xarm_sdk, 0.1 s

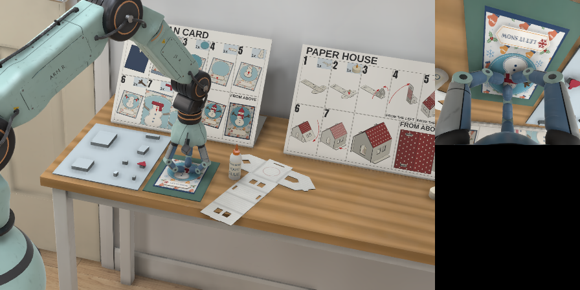R 562 -50 9, 0 0 -100, -4 100 0, 17, tips 0 -16 132, 15 8 133, -14 8 133. Base. Camera -719 -980 1014, 72 47 -50, 57 -82 5
arm.set_servo_cartesian([562.0, -49.7, 9.2, 179.7, 0.0, -177.8])
arm.set_gripper_position(100)
arm.move_thumb(0.0, -15.6, 131.8)
arm.move_index(15.0, 8.1, 132.7)
arm.move_middle(-14.3, 8.4, 132.6)
base.move(0.0, 0.0, 0.0)

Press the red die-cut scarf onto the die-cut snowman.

arm.set_servo_cartesian([562.0, -49.7, 11.7, 179.7, 0.0, -177.8])
arm.set_gripper_position(99)
arm.move_thumb(0.0, -15.5, 132.2)
arm.move_index(14.8, 7.9, 132.7)
arm.move_middle(-14.4, 8.4, 132.8)
base.move(-0.1, 0.0, 0.0)
